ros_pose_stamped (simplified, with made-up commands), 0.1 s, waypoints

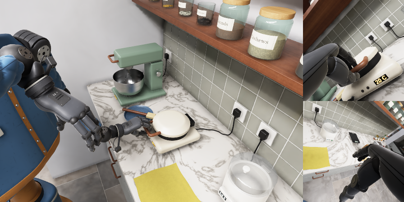R 365 25 1358, 0 0 -100, 100 0 0, 96, tips 17 -13 122, 29 106 124, 6 107 125, -18 107 121. L 399 432 1000, 47 55 -69, -49 -49 -72, 10, tips 17 -33 123, 25 -59 124, 6 -60 124, -14 -60 121. Camera 680 -292 1760, -27 76 -59, 94 34 0
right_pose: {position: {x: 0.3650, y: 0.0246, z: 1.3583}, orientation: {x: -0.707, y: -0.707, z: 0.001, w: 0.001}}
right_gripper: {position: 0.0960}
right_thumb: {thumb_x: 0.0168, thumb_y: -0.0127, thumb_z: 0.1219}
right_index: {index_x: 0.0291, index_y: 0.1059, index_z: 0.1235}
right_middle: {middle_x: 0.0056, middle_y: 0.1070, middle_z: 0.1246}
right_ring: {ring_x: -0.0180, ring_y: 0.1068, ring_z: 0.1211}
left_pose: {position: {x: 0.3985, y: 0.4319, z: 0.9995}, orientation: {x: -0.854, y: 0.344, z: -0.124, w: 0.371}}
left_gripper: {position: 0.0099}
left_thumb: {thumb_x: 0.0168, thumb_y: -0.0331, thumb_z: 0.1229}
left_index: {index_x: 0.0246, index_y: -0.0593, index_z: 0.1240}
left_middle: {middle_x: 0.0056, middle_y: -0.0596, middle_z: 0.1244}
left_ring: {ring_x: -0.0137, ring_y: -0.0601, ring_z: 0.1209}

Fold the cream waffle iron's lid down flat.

right_pose: {position: {x: 0.3648, y: 0.0248, z: 1.3581}, orientation: {x: -0.707, y: -0.707, z: 0.000, w: 0.001}}
left_pose: {position: {x: 0.3965, y: 0.4313, z: 0.9925}, orientation: {x: -0.855, y: 0.344, z: -0.123, w: 0.367}}
left_gripper: {position: 0.0000}
left_thumb: {thumb_x: 0.0187, thumb_y: -0.0464, thumb_z: 0.1186}
left_index: {index_x: 0.0238, index_y: -0.0533, index_z: 0.1218}
left_middle: {middle_x: 0.0056, middle_y: -0.0560, middle_z: 0.1230}
left_ring: {ring_x: -0.0137, ring_y: -0.0577, ring_z: 0.1198}
